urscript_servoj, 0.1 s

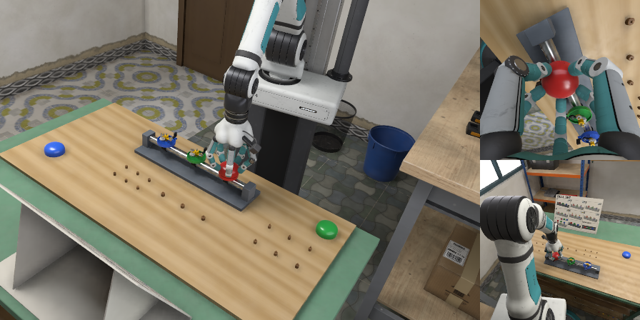R joints 1 15 125 0 40 90, 481 -6 100, 0 0 -100, -2 -100 0, 49, tips 0 -32 146, 31 -10 146, 20 25 146, -18 27 146, -30 -9 146. Torso joints 602. Base. Camera 1396 268 812, -78 -21 -58, -34 93 12
servoj([0.0177, 0.2695, 2.1800, 0.0035, 0.6905, 1.5728])
rq_move(176)
set_thumb([0.000, -0.032, 0.146])
set_index([0.031, -0.010, 0.146])
set_middle([0.020, 0.025, 0.146])
set_ring([-0.018, 0.027, 0.146])
set_little([-0.030, -0.009, 0.146])
set_torso([0.602])
set_base([0.000, 0.000, 0.0000])

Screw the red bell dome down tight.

servoj([0.0159, 0.2547, 2.1767, 0.0022, 0.7091, 1.5863])
rq_move(214)
set_thumb([0.000, -0.025, 0.143])
set_index([0.021, -0.005, 0.142])
set_middle([0.013, 0.019, 0.142])
set_ring([-0.014, 0.017, 0.142])
set_little([-0.020, -0.009, 0.142])
set_base([0.000, 0.000, -0.0001])
